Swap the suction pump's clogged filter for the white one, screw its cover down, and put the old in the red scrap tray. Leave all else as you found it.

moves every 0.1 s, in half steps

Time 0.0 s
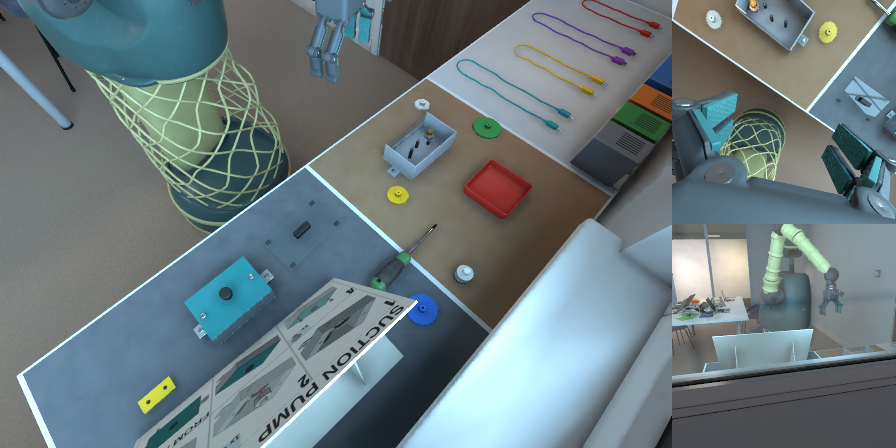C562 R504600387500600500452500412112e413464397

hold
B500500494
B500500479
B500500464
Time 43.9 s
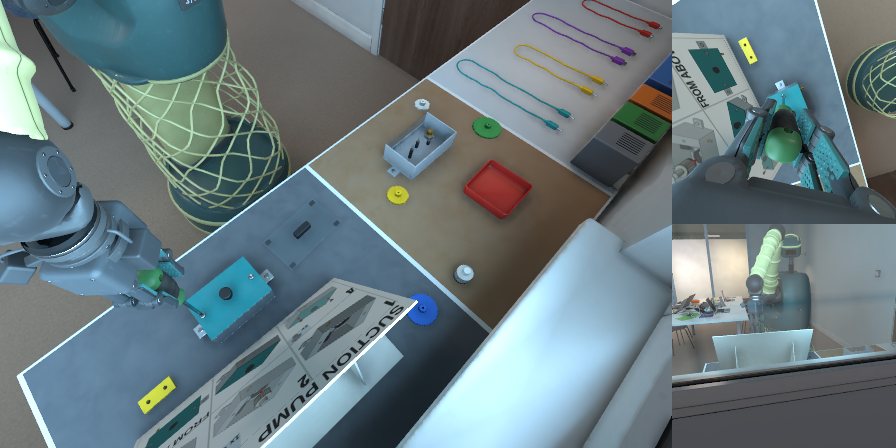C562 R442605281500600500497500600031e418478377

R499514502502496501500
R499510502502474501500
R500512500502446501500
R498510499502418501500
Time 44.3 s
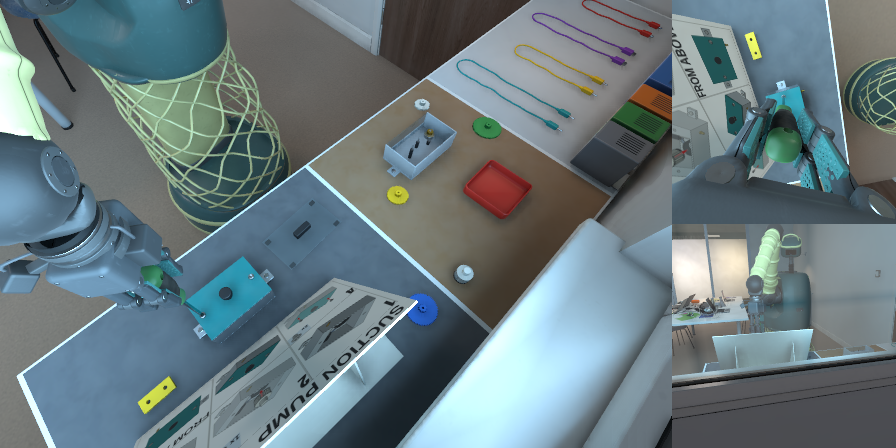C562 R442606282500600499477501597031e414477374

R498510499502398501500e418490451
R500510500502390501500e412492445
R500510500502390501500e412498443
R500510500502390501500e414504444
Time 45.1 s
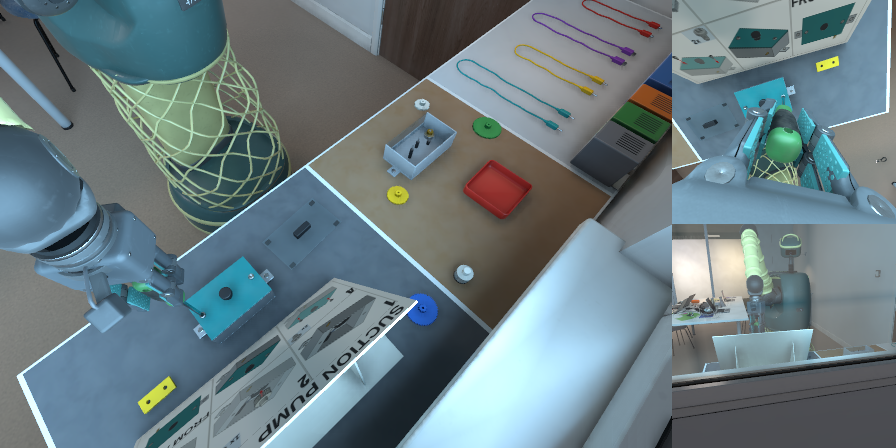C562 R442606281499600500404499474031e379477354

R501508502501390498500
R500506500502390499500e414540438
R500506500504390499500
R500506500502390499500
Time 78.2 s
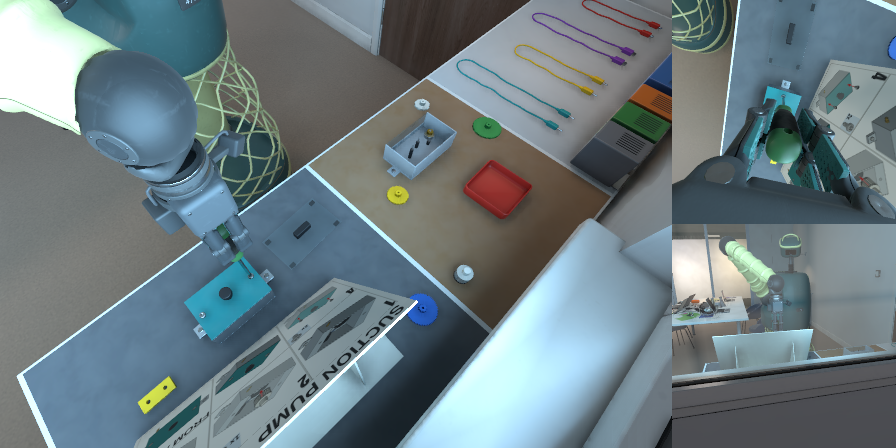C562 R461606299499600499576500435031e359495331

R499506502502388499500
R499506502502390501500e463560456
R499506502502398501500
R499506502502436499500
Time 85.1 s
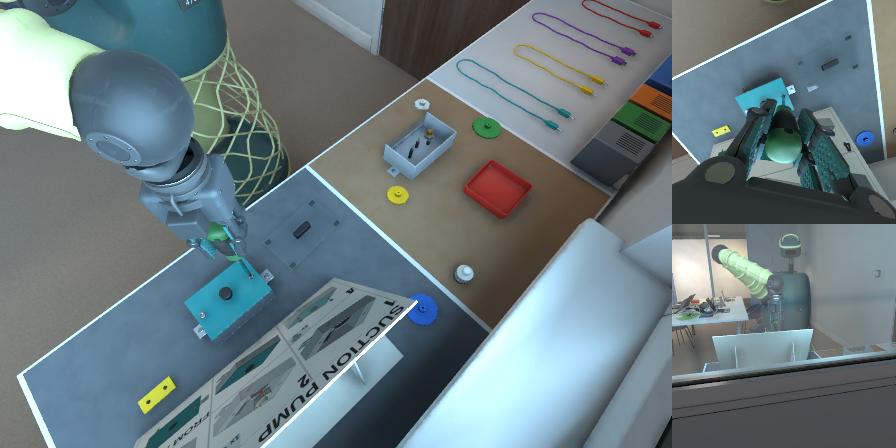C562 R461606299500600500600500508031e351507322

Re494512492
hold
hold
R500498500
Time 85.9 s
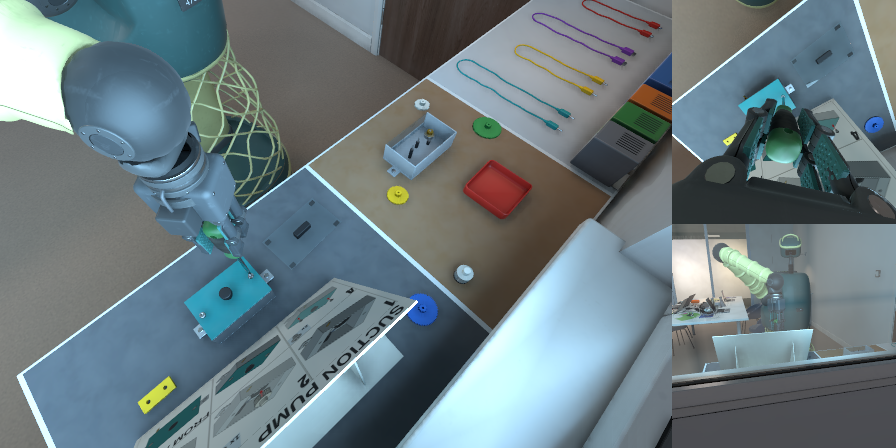C562 R461604299500600500598500482031e352505323

R502496499500596500500
R502498499500604500500
R502498501500606500500
R502498501500606500500e535454544
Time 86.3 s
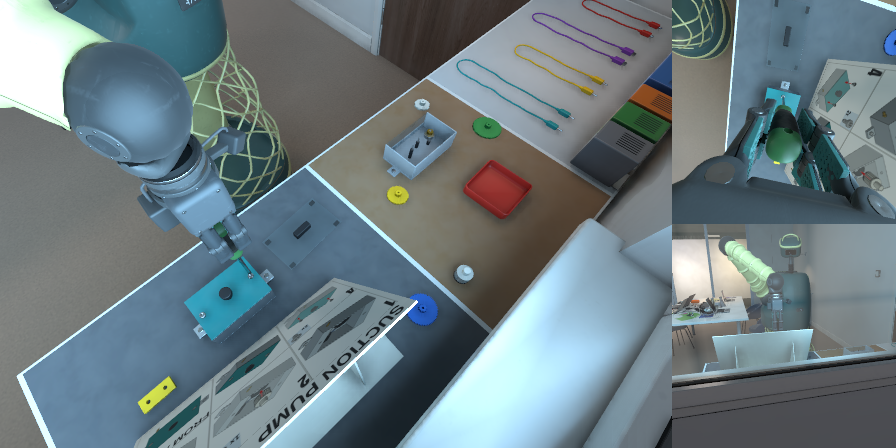C562 R462604299500600500557500418031e358495331

R500498500500606500500
R498500499500608500500
R498498499500608500500e550452552
R499498502500606500500
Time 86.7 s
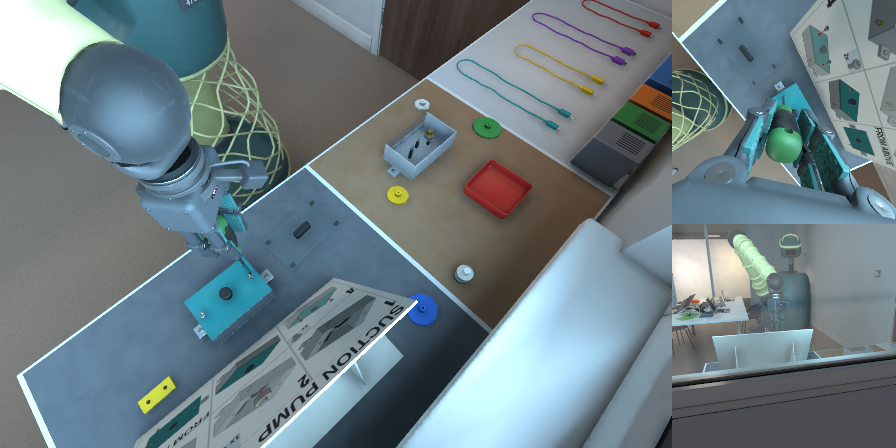C562 R461604299500600500479500402031e368485342

R500498500500606500500
R498500499500606500500e562464560
R499498502499606502500
R498498501499604502500e564474560
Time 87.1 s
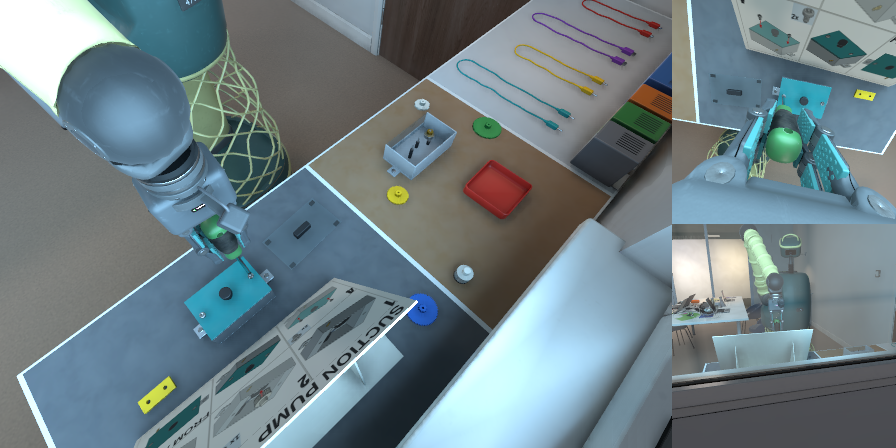C562 R461604299500600500415500447031e381476355

R499498502500598500500
R499500502500576500500
R499500502500550500500
R500500500500526500500
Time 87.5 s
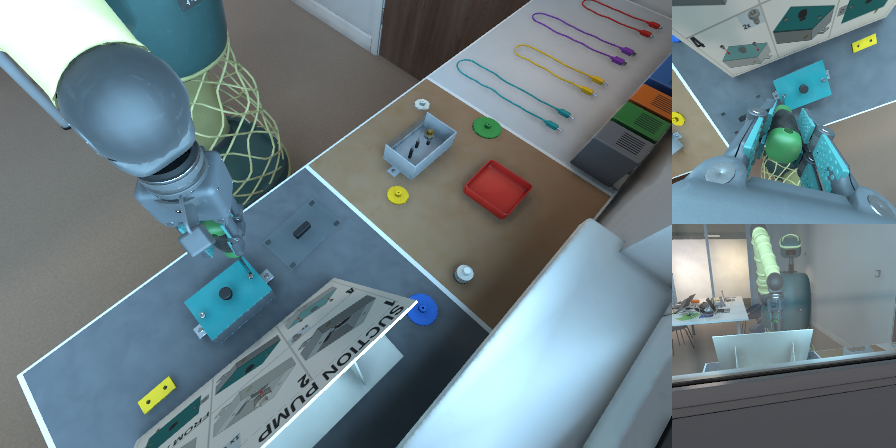C562 R461604299500600500400500495031e392473364

hold
hold
hold
hold
hold
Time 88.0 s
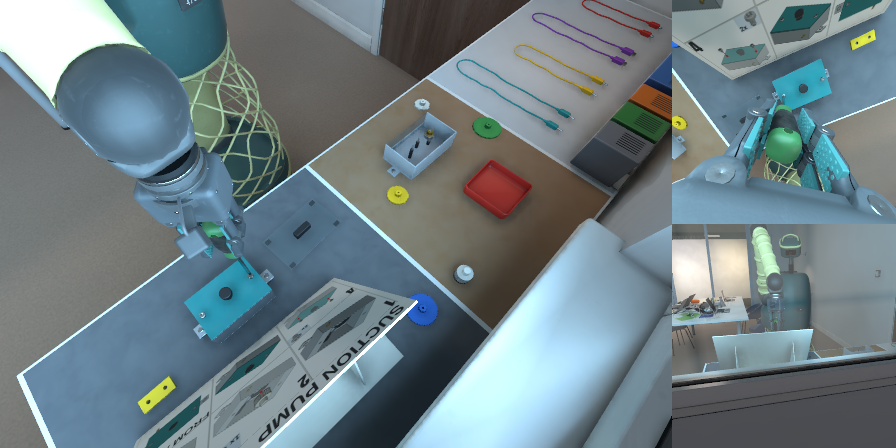C562 R461604299500600500400500497031e393473365

R499502502
R498508501
R498512501
R500514500500496500500
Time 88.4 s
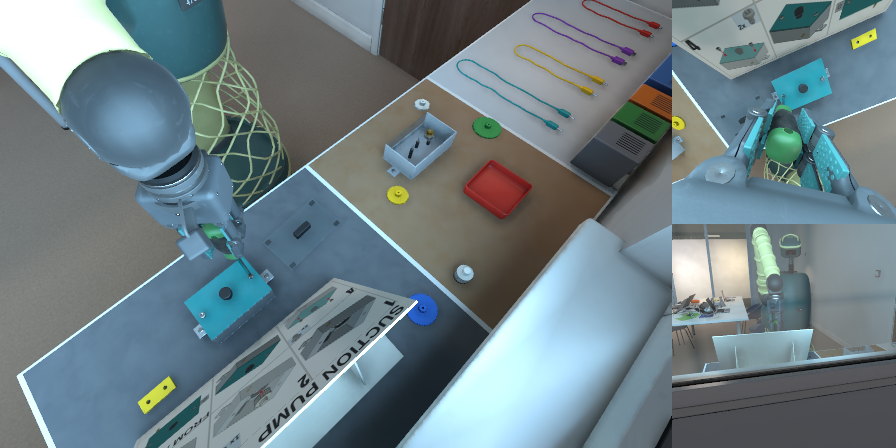C562 R461606299500600500400500496031e393474364

R502510501500474500500
R502510501500444500500
R500508500500418500500e441518443
R501508498502400499500e426528431
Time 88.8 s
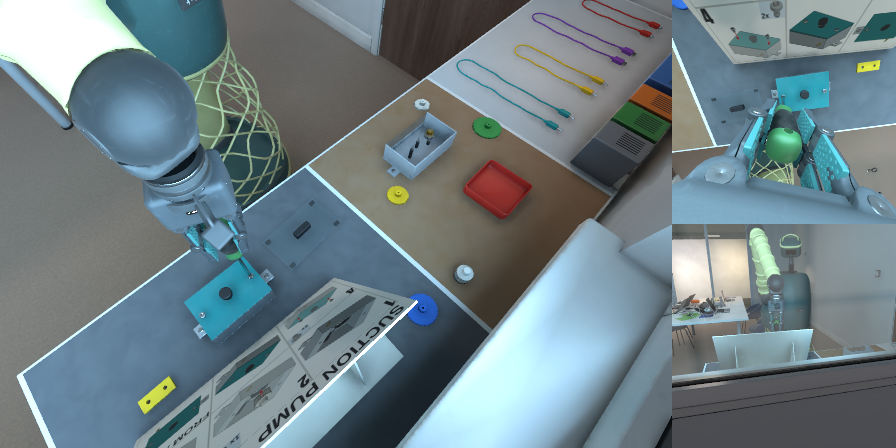C562 R461606299499600499408498460031e387475358

R499508498502392499500e425534428
R500508500502388499500e427540429
R500508500502388499500e431544430
R500508500502388499500e433550431
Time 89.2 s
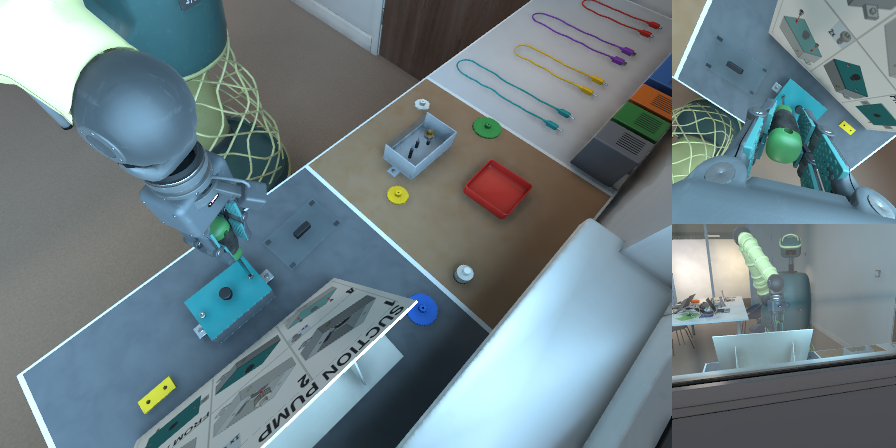C562 R461606299499600499467499406031e373482345

R502506501502390499500e436554434
R501506502502390499500
R501506502502390499500
R499506502502390499500e448560443
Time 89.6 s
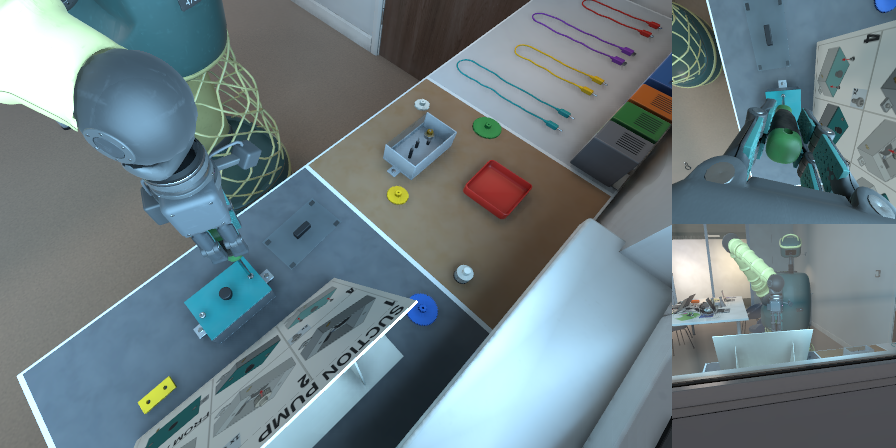C562 R461606299499600499547499412031e361492333

R499506502502390499500
R499506502502388499500
R501506502502388501500e465558455
R501506502502390501500
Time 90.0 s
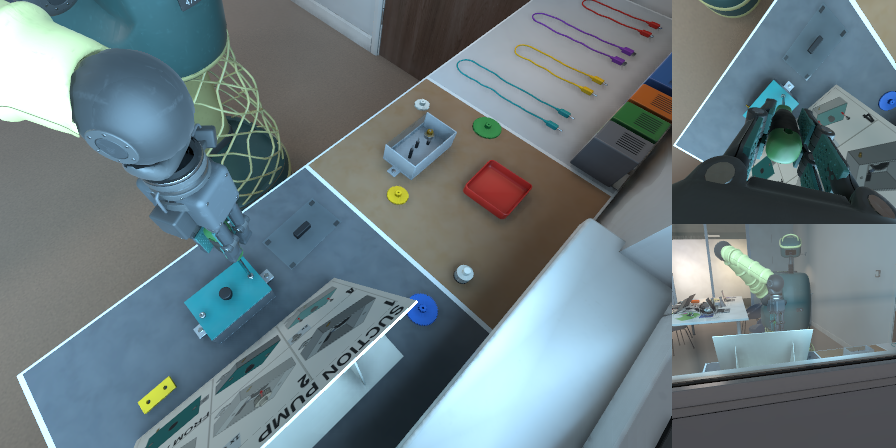C562 R461606299500600499597500474031e353503324

R499506502502390501500
R499506504502390501500e474552467
R499506504502388501500
R499504502502396501500
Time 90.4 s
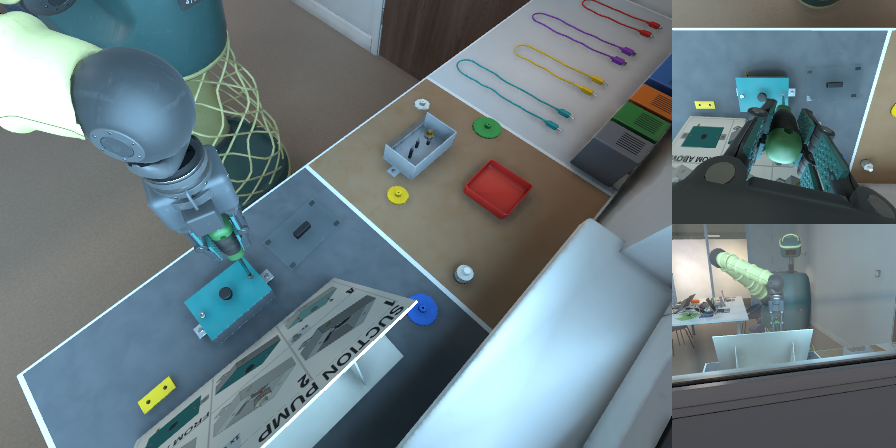C562 R461606299500600499584501554031e348513318

R499504502502436501500
R499504502502476501500
hold
hold
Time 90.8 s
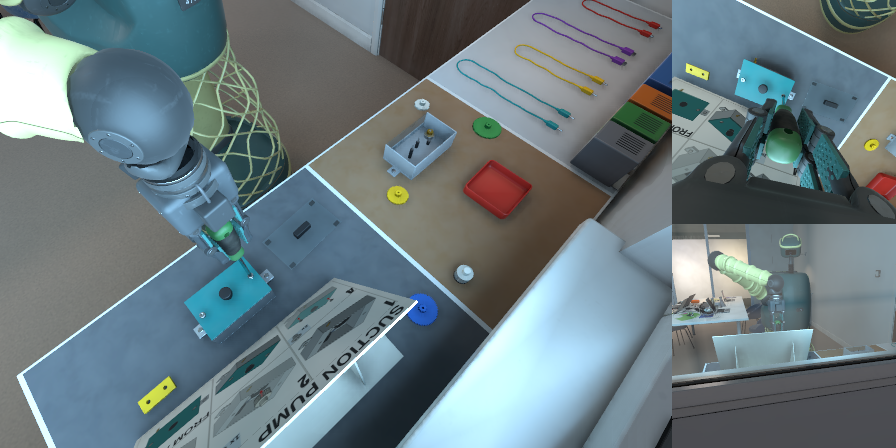C562 R461606299500600499565500576031e347516316

R499500502502500501506
R499494502
R499484502
R501472504500502500500
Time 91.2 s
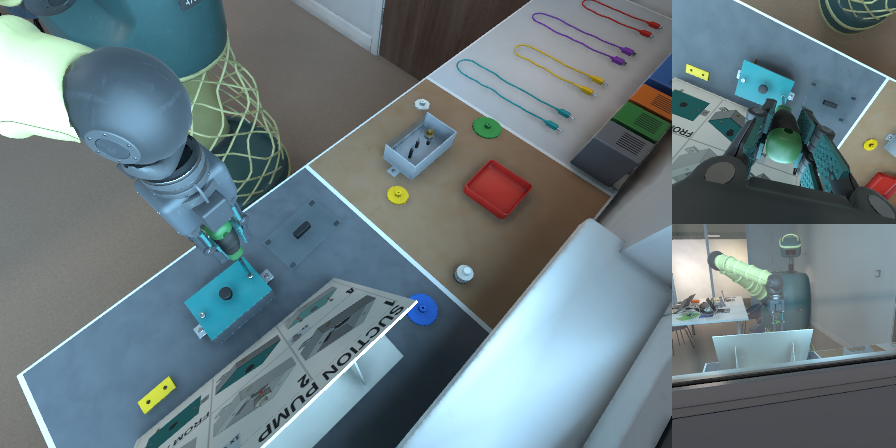C562 R461605299500600500565500576031e347516316

R507466512499508498500
R514468523497518497500e501482511
R523478542495536496500e513470518
R532488561492552493500e527454529
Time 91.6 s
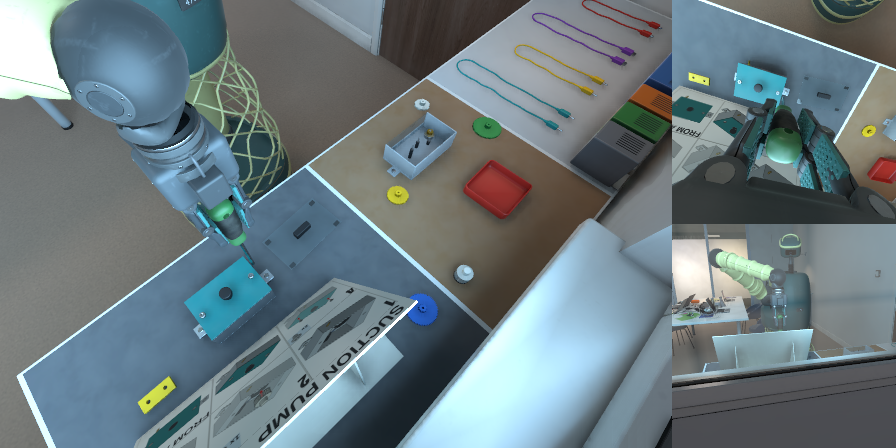C562 R464599304502600498576500565031e348511319

R542496577488564492500e546436542
R547498589485572494500e569422555
R548504593487576496500
R549504591486578498500
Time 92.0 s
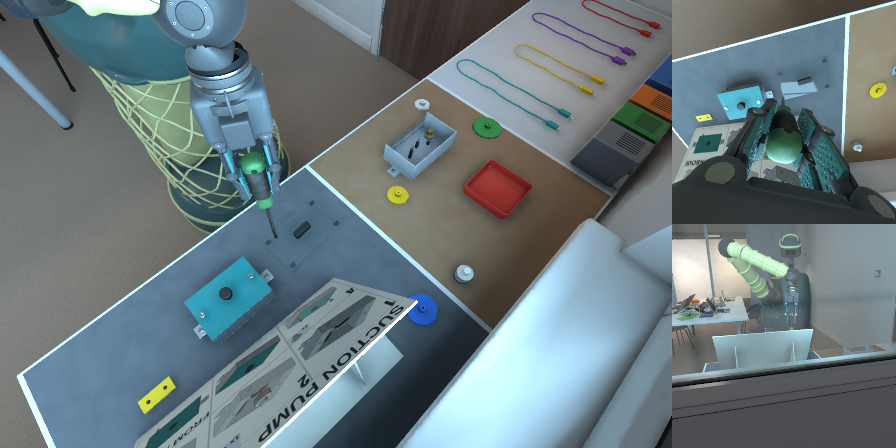C562 R474599322502599486598501518031e362495331

R547504591485578500500
R545504588485576502500e619432599
R545504588484576504500e619458586
R545504588486576506500e621472587
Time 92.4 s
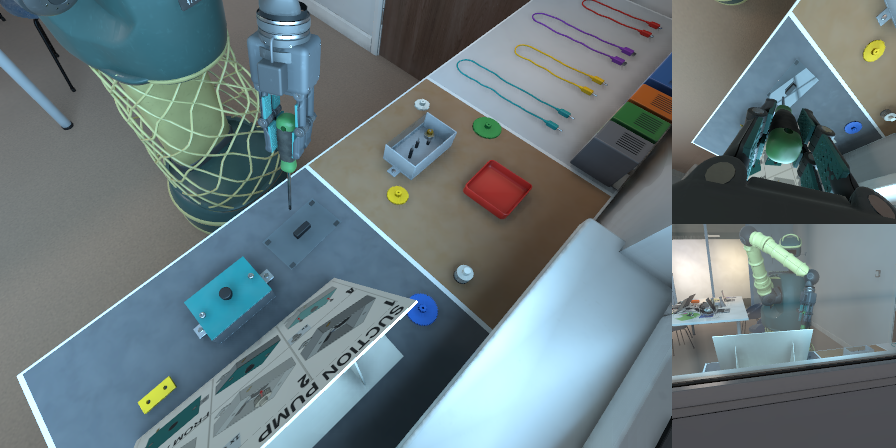C562 R483600341489596476592500461031e388481351

R542510585487572509500e618482588
R540516578489566509500e608494579
R528530560494550507500
R519542537496532505500
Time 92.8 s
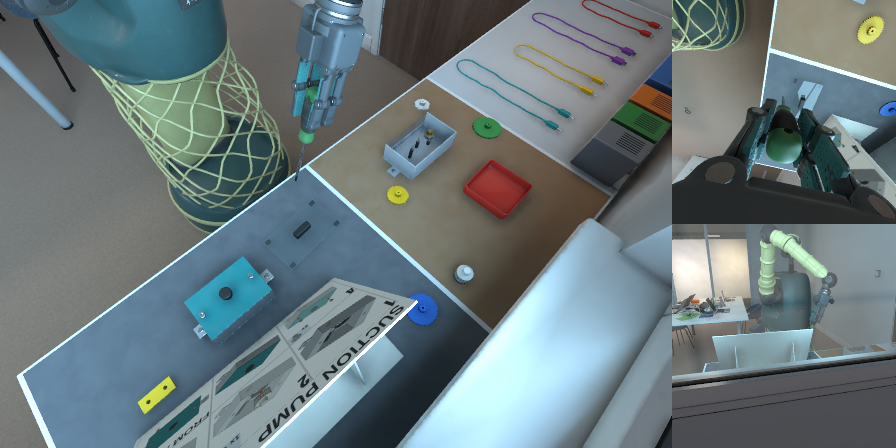C562 R492604358472593477563500423031e411479368

R508554517499518502500
R502564507
R499562502
R500552500
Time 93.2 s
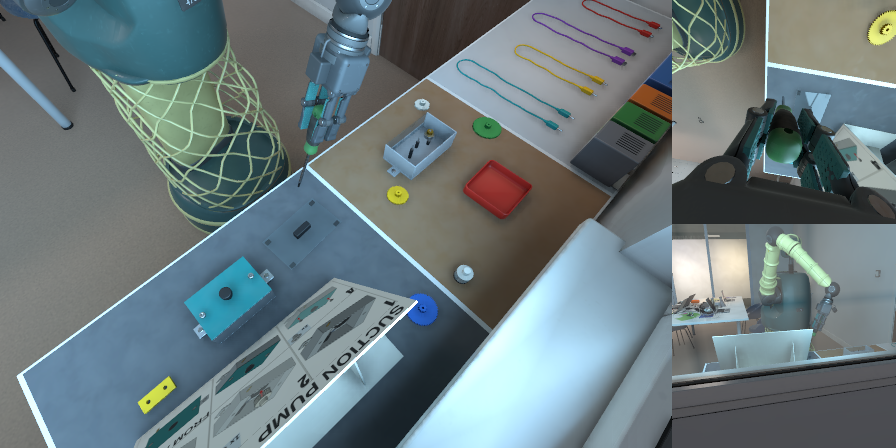C562 R493617360469593479557501418031e421484369

R500536500e519516493
R500522500e512512493
R505514504501500498500e507508496
R512510510501500496500e506508495
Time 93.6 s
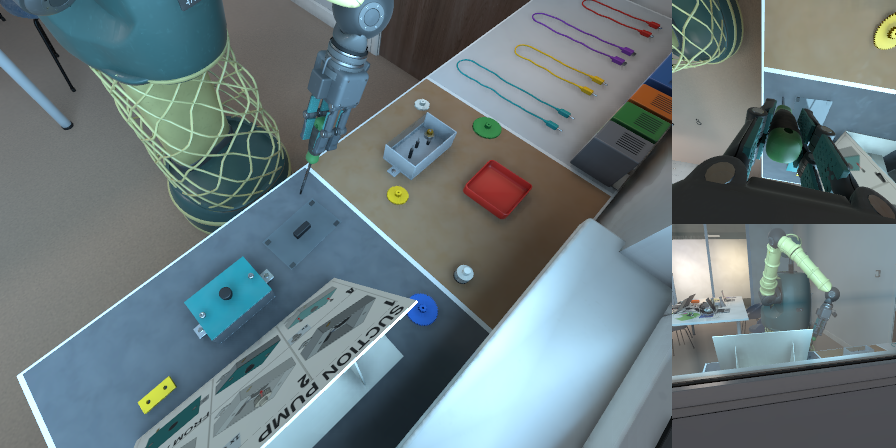C562 R494622360470593479557500418031e424486368

R524520517505500491500e507512490
R536530525510500486500
R542540529513500483500
R540546528514500481500
